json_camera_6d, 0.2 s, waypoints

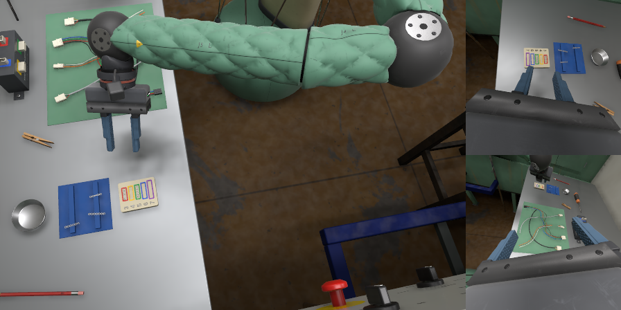R -296 -504 750, 6 99 13, -84 12 -53, 110. L -222 -21 722, -4 91 41, -100 -3 -4, 40. Camera 779, 5 -35 -94
{"right": {"position": [-0.296, -0.504, 0.750], "rotation": [0.543, 0.072, -0.837, -0.837, 0.123, -0.533], "gripper": 0.110}, "left": {"position": [-0.222, -0.021, 0.722], "rotation": [0.022, 0.414, -0.910, -0.999, -0.030, -0.038], "gripper": 0.040}}

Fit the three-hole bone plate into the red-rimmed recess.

{"done": true}
